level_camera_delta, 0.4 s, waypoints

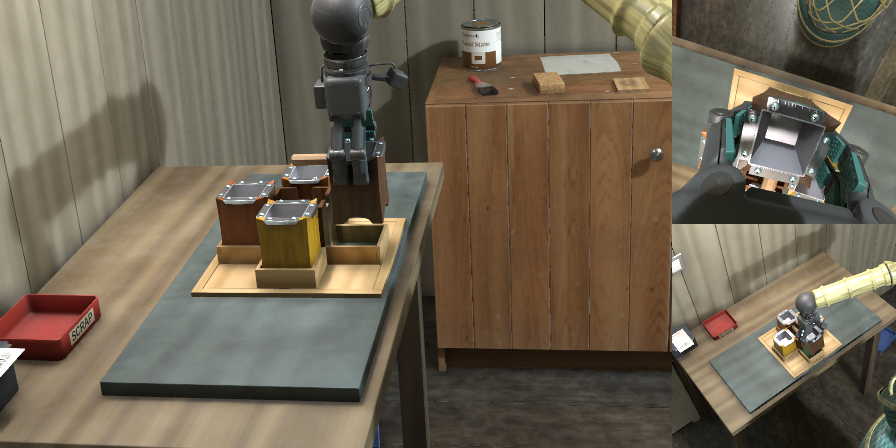R -15 550 1589, 2 100 8, -18 8 -98, 80. Camera 727, -3 38 93, 100 8 0

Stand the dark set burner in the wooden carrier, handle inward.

R496523502500501501489
